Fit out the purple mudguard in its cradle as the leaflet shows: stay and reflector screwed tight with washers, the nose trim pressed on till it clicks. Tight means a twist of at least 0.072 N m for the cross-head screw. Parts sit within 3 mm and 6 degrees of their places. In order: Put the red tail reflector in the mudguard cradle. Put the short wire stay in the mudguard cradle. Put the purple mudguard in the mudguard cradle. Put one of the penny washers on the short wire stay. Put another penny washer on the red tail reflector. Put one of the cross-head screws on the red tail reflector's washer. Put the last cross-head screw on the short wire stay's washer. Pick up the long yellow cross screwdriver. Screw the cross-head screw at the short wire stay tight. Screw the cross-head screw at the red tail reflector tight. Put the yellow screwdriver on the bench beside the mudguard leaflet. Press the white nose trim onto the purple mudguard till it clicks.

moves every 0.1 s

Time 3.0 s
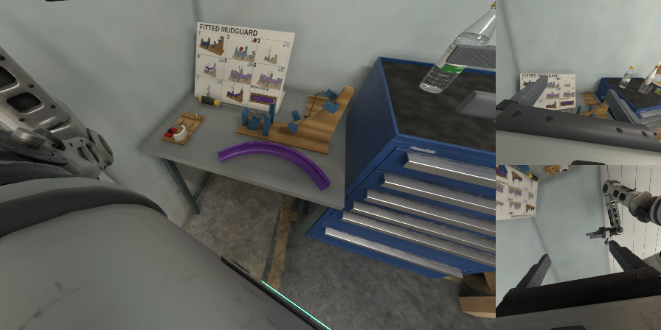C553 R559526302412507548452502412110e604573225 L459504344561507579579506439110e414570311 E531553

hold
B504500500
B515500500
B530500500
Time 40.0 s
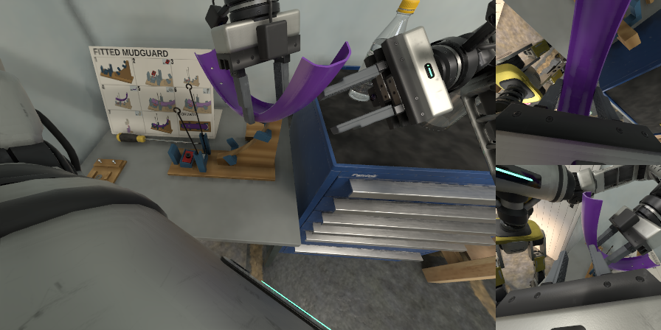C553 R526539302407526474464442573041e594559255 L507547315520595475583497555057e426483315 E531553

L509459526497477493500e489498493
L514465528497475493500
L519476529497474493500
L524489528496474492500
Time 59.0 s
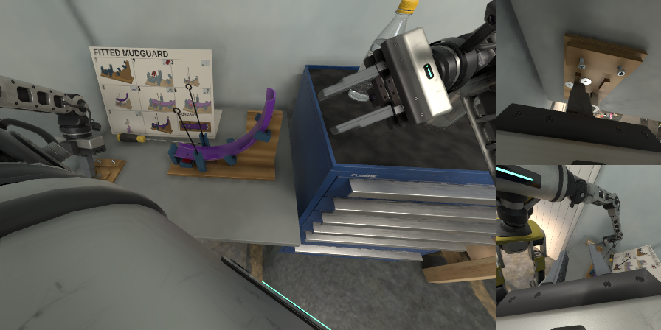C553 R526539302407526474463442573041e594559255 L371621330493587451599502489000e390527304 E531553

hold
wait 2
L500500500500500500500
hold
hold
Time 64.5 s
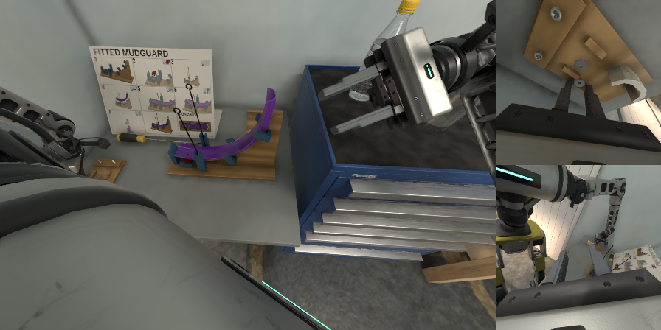C553 R526539302407526474463442573041e594559255 L365623325469594486541500409025e392508301 E531553

hold
hold
hold
L500501500500500500494
hold
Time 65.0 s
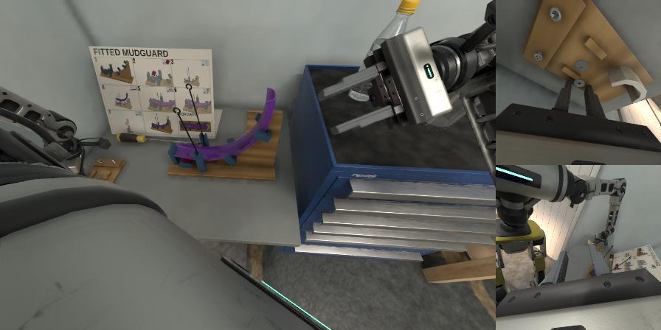C553 R526539302407526474463442573041e594559255 L365623325468594486541500409020e392508301 E531553

L500501500500500499494
hold
L500501500500500500494
hold
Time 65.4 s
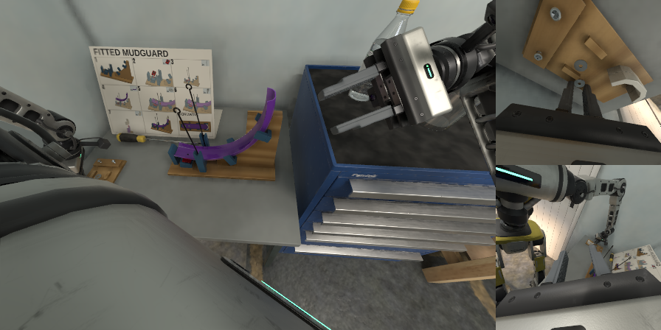C553 R526539302407526474463442573041e594559255 L365623326469594486541500409018e392508301 E531553

hold
hold
L500494500
L501486500
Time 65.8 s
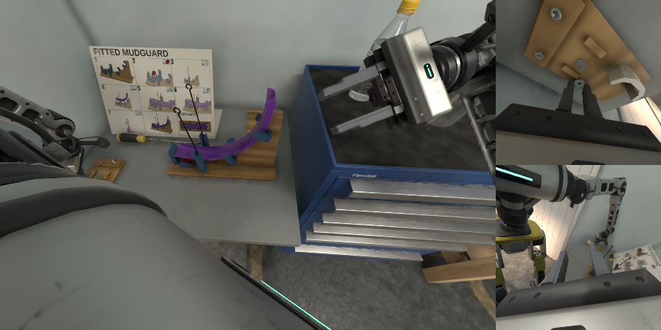C553 R526539302407526474463443573041e594559255 L365622325469594486541500409018e392507300 E531553

L502475501
L505467502
L512461505501497500500
L522460508502493499500
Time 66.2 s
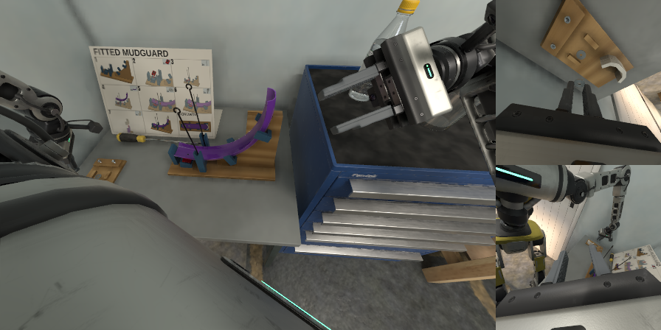C553 R526539302407526474463442573041e594559255 L369607327469594487543501410018e395496297 E531553

L534473509504484498500
L542488510507477497500
L543497510507474496500
L542499509507473496500
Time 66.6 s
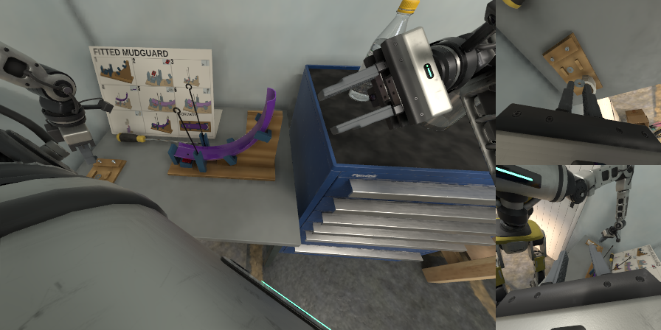C553 R526539302407526474463442573041e594559255 L387601331478597487571506430018e398490296 E531553

L540500509507472496500
L537500509506472496500
L535499508505472496500
L533499508504472496500
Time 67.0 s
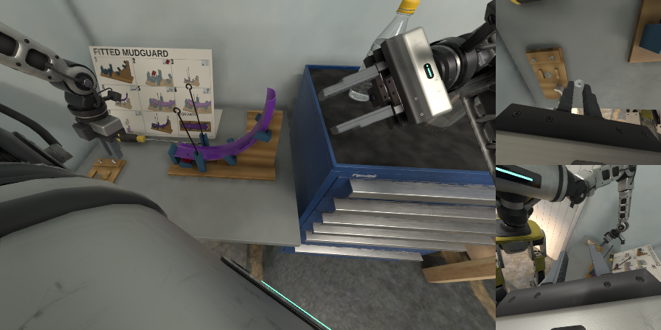C553 R526539302407526474463442573041e594559255 L403601335489599488594507467018e400489298 E531553

L532499508504472496500
L531499507503472496500
L529499507502472496500e501502504
L528499507501472496500
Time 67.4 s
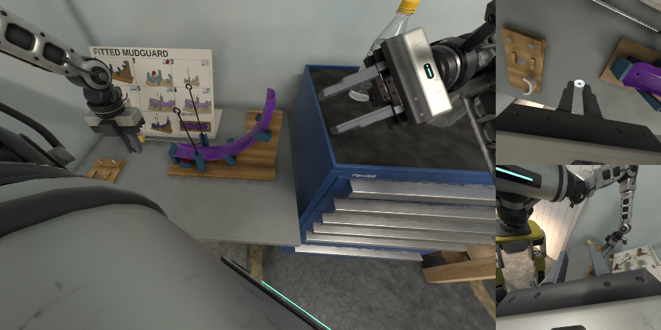C553 R526539302407526474463442573041e594559255 L417600338500599489600501510018e401490300 E531553

L528499506501472496500
L527498506500472496500
L526498507499472495500
L525498507499472495500
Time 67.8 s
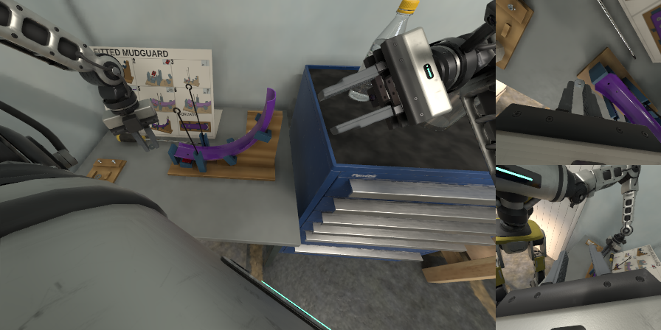C553 R526539302407526474463442573041e594559255 L429599341511599491586495550018e403490303 E531553

L525499506498472495500
L524498506497472495500
L523498506496472495500
L523498506496472495500
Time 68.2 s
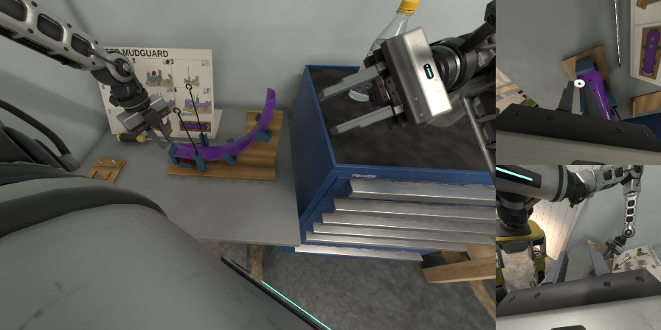C553 R526539302407526474463442573041e594559255 L439599344521598493557494582018e406490306 E531553

L523497506495473495500
L523498506494473494500
L524501506494473494500
L526505505495475495500
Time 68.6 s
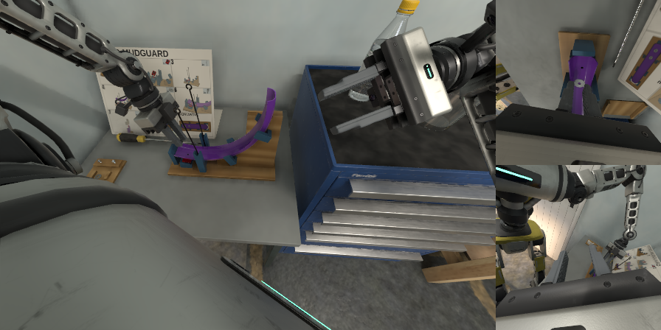C553 R526539302407526474463442573041e594559255 L450599347531595496518498598018e409491309 E531553

L528514502497484497500
L527523500499493498500
L520522499
L513514500500499499500
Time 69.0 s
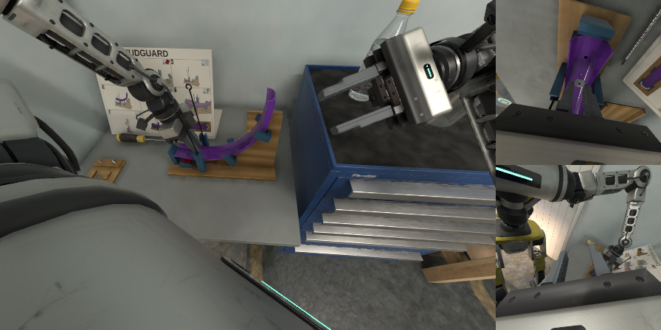C553 R526539302407526474463443573041e594559255 L460607346534594497507500600018e414495317 E531553

L506506500
hold
hold
L500500500
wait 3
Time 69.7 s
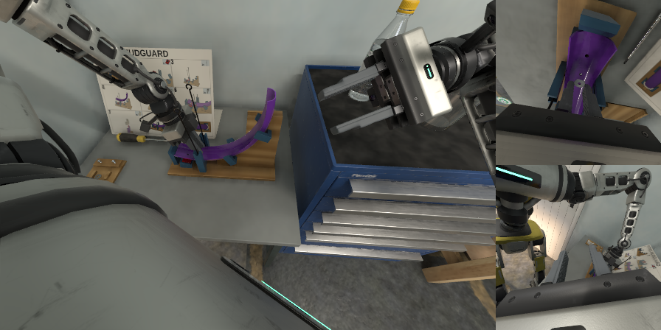C553 R526539302407526474463442573041e594559255 L461608347534594497507500600018e415496319 E531553

L501504500
L502508500
L502510500
L501509500
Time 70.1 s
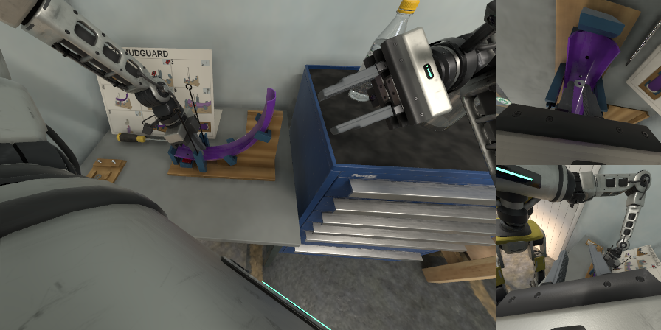C553 R526539302407526474463442573041e594559255 L462611347534594497507500600018e416498320 E531553

L500508500501500501500
L500506500
hold
hold
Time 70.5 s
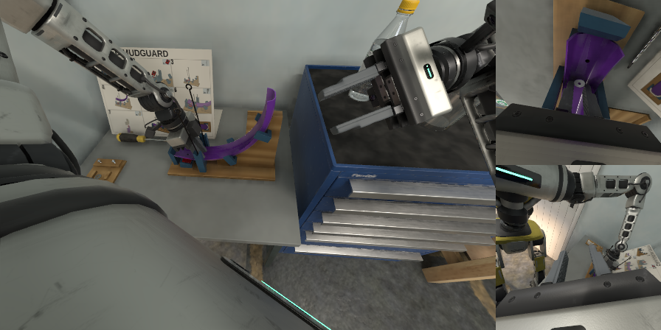C553 R526539302407526474463442573041e594559255 L462613346534594498507500600018e417499322 E531553

hold
L500500500499500500510
L500500500499500500504
hold
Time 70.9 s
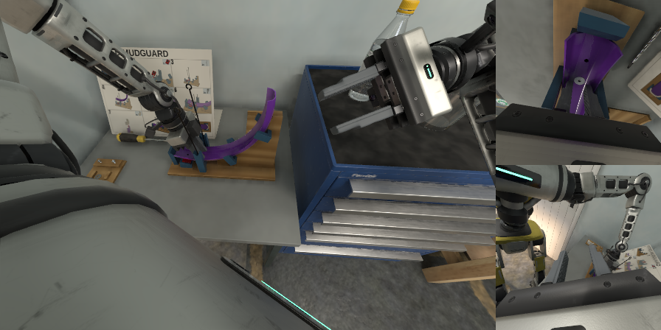C553 R526539302407526474463442573041e594559255 L462613347534594497507500600022e417500322 E531553

hold
hold
hold
L500493500
L497484500
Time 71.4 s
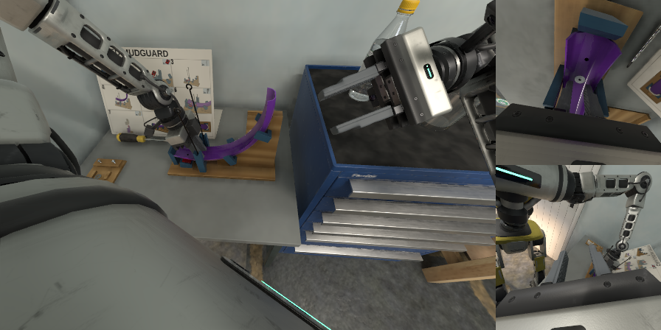C553 R526539302407526474463442573041e594559255 L462611346534594497507501600022e417499321 E531553

L487473501
L477468502501502500504
L476472501503508500500
L478480500506516501500
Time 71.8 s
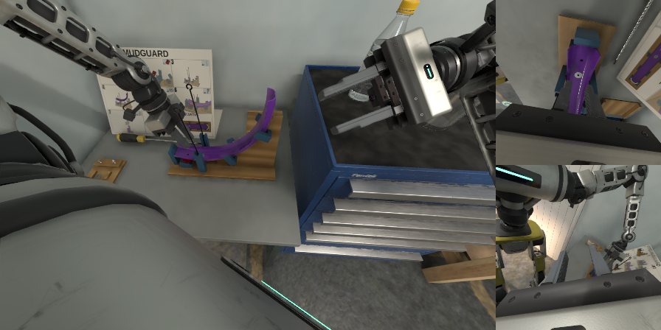C553 R526539302407526474463442573041e594559255 L453599347533594498515497599026e410491312 E531553

L478490499508522501500
L477498497509526502500
L476502496509528502500
L475502495509528502500
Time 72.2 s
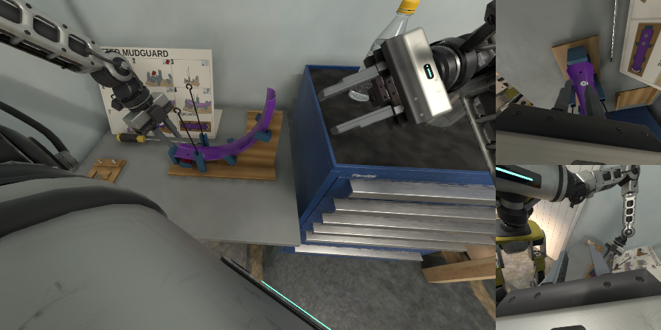C553 R526539302407526474463442573041e594559255 L442598346530595498553485584026e403492304 E531553

L474502494509527502500
L473501494509527502500
L472501495509528502500
L472502495509528502500
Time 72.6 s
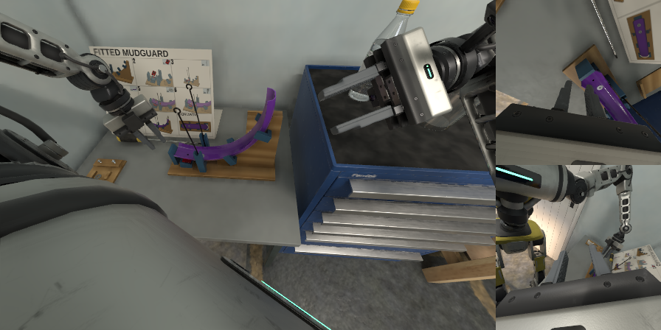C553 R526539302407526474463442573041e594559255 L430598343527596500582477552026e397494297 E531553

L472502494508528502500
L471501494508528502500
L471501494508528502500
L471502494508528502500
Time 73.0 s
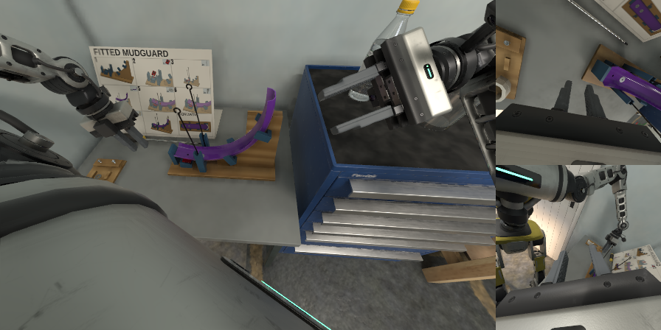C553 R526539302407526474463442573041e594559255 L418599340525597500596475510026e392495290 E531553

L470502494507528502500
L470501494507529503500
L470501494507529503500
L470501494507528502500
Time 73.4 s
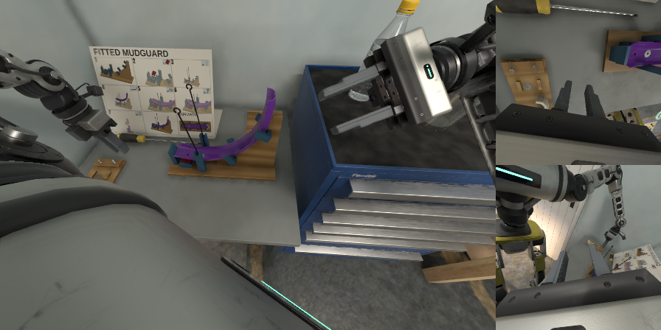C553 R526539302407526474463442573041e594559255 L404600338522598501592480466026e389497284 E531553

L470501494507528502500
L470502494506529503500
L470502494506529503500
L469501494506528503500
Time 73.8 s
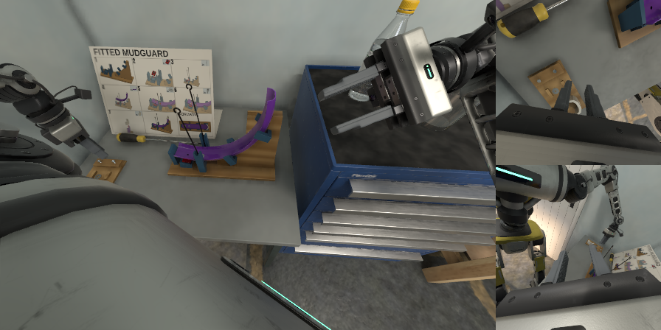C553 R526539302407526474463442573041e594559255 L391600335519598502569488429026e386500279 E531553

L469501494506528503500
L470502494506529503500
L471508495505528503500
L474515496505525502500
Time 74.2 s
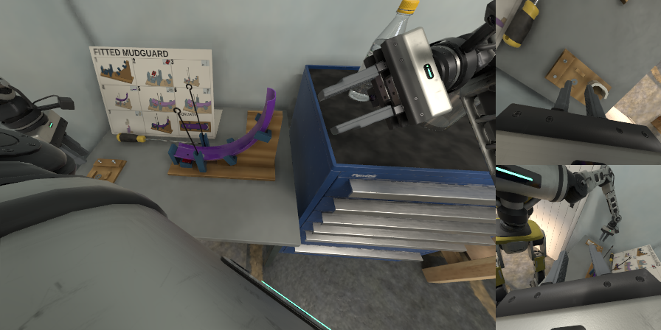C553 R526539302407526474463442573041e594559255 L378603333515599503534497406026e384504275 E531553

L484524499503516501500
L494530501502507501500
L500528501
L501520501
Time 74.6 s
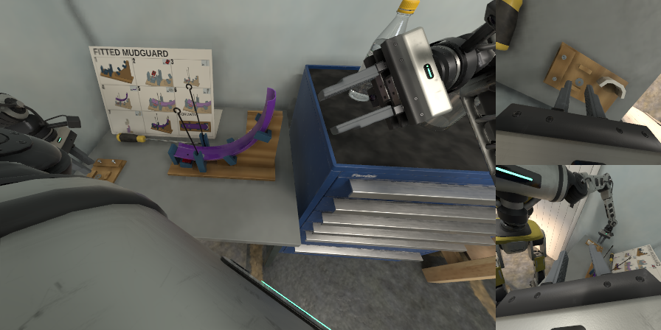C553 R526539302407526474463442573041e594559255 L375614333515599504524500403026e382511279 E531553

L501510501
hold
hold
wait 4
L501505498
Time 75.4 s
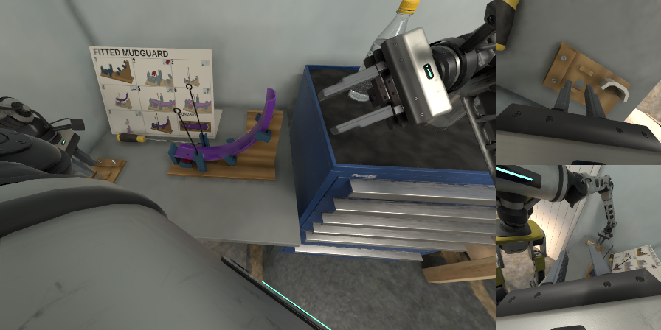C553 R526539302407526474463442573041e594559255 L375616333515599504524500403026e382512280 E531553

L502510497
L503514498
L502515499
L501513499
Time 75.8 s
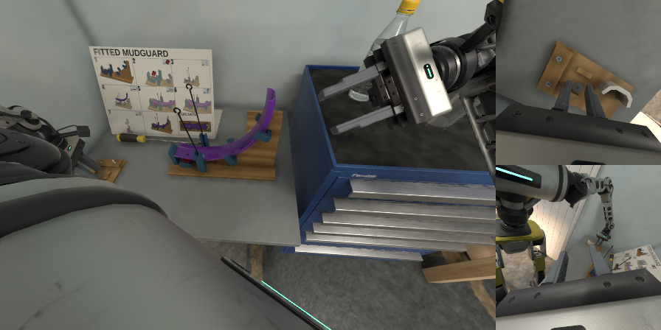C553 R526539302407526474463442573041e594559255 L376621332515599504524500403026e382514282 E531553

L501510499499500500500
hold
hold
hold
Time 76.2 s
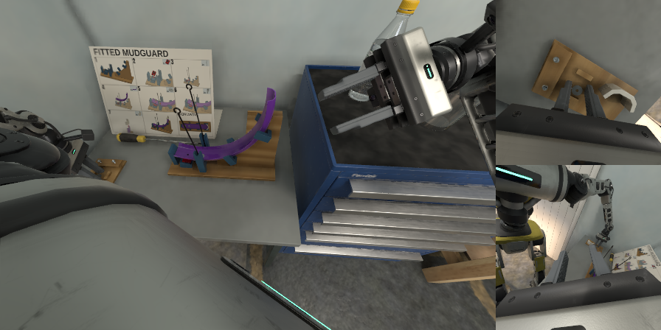C553 R526539302407526474463442573041e594559255 L377624332515599503524499403026e382516284 E531553

L500500500500500500494
hold
L500501500500500500494
hold
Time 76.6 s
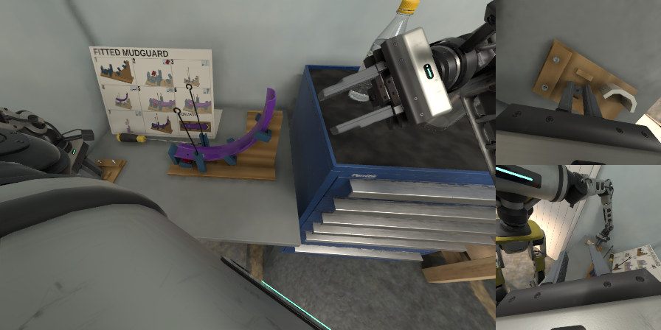C553 R526539302407526474463442573041e594559255 L377624332515599503524500403018e382516284 E531553

hold
hold
L500494500500500500494
L500486500e498495489
L499475500e498490484
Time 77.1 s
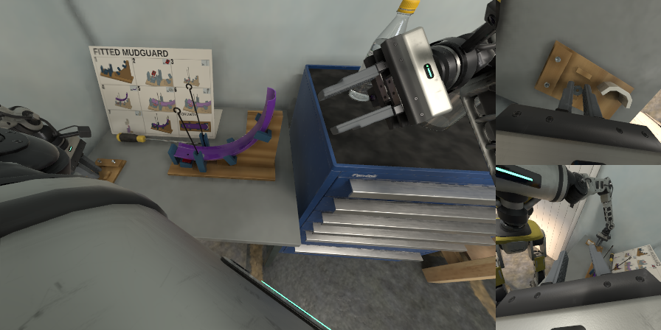C553 R526539302407526474463443573041e594559255 L377619332515599503524500403018e382514282 E531553

L499466500e500483484
L501459500500501500500
L508457502500502501500
L527469507500504503500
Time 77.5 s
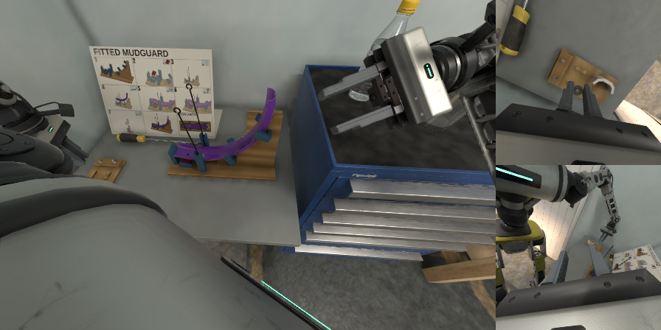C553 R526539302407526474463442573041e594559255 L379602333513599503522501402018e383506274 E531553

L545484511500507505500
L554493514500508505500
L555495514500508505500
L555496513499508505500e504503521
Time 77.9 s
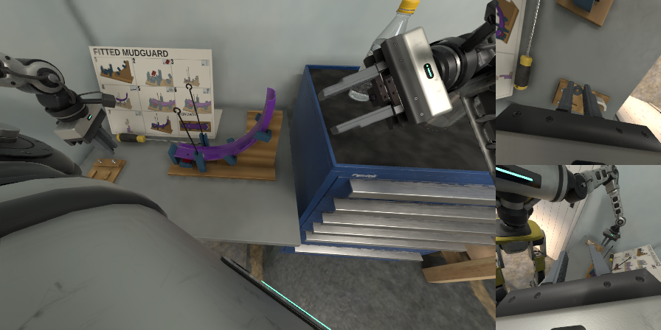C553 R526539302407526474463442573041e594559255 L402598338505600502510501400018e386500280 E531553

L556496513499507504500e502511522
L556495514500507504500
L555495514500507504500
L554496513499507504500
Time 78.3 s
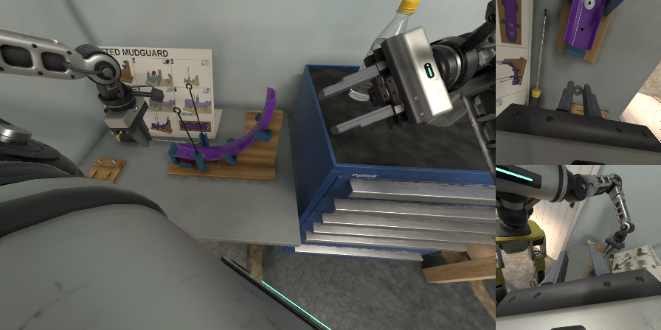C553 R526539302407526474463442573041e594559255 L427596344499600501499501400018e387507291 E531553

L552499512499506504500
L540511509499504503500
L527524505499502502500
L515525502500501501500
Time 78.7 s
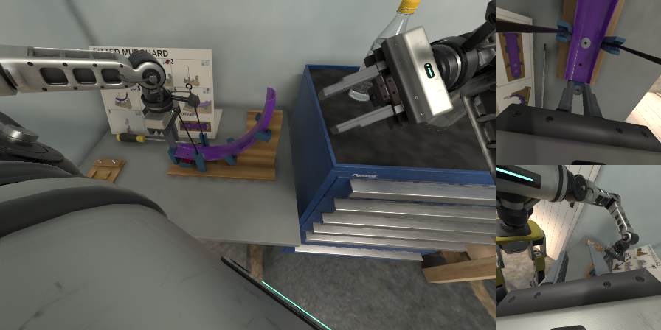C553 R526539302407527474463442573041e594559255 L443602347494600499493499400018e391527304 E531553

L506518500
L502509500
hold
hold
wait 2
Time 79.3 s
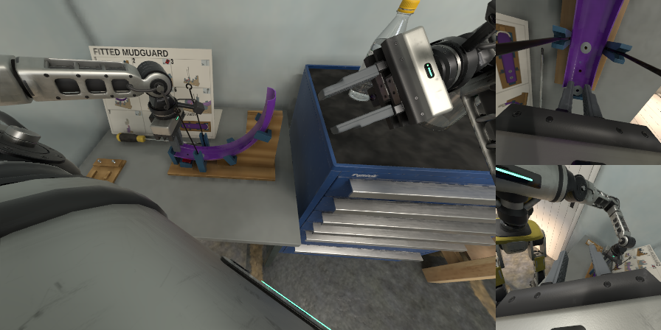C553 R526539302407526474463442573041e594559255 L444606348494600500493499400018e392531306 E531553

hold
hold
L504503500
L509506500
L512507500
